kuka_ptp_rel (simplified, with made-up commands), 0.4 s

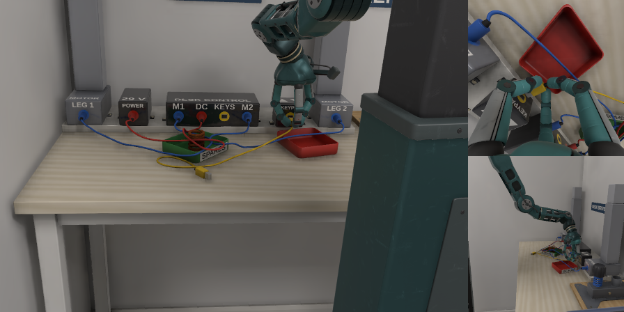R joints -8 21 58 -44 -76 -96, 496 -22 832, -5 -7 -100, -38 92 -4, 13, tips 0 -17 152, 10 6 150, -14 8 152. Torso joints 814. Base. Camera -548 377 1189, 90 -22 -38, -22 -97 4

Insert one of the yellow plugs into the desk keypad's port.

PTP_REL {A1 0.57, A2 3.66, A3 -6.11, A4 0.03, A5 1.72, A6 0.75}
GRIP(0.0)
